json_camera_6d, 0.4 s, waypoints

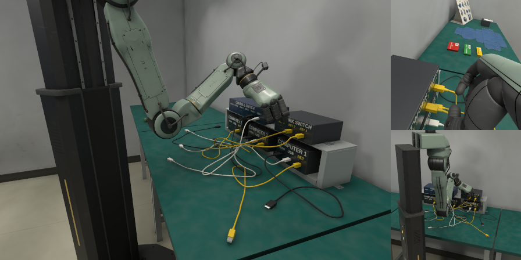R 294 -30 781, 45 83 33, 19 27 -94, 11, tips 22 35 128, 24 78 131, 8 52 90, -13 48 80. Base. Camera 1211, -2 -95 -30
{"arm": {"position": [0.294, -0.030, 0.781], "rotation": [0.873, -0.487, 0.039, 0.192, 0.268, -0.944], "gripper": 0.011, "thumb": [0.022, 0.035, 0.128], "index": [0.024, 0.078, 0.131], "middle": [0.008, 0.052, 0.090], "ring": [-0.013, 0.048, 0.080]}, "base": [0.000, 0.000, 0.000]}

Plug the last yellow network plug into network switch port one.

{"arm": {"position": [0.291, -0.125, 0.751], "rotation": [0.874, -0.484, 0.039, 0.190, 0.267, -0.945], "gripper": 0.011, "thumb": [0.022, 0.035, 0.129], "index": [0.024, 0.078, 0.131], "middle": [0.007, 0.052, 0.090], "ring": [-0.013, 0.048, 0.080]}, "base": [0.000, 0.000, 0.000]}
